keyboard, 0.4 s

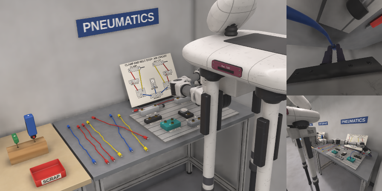R 384 856 2070, 18 76 63, -96 0 27, 14. Base. Camera 892, -2 39 92, 100 6 0

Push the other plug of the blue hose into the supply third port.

> a3 r13 s3 k1 q2 x14
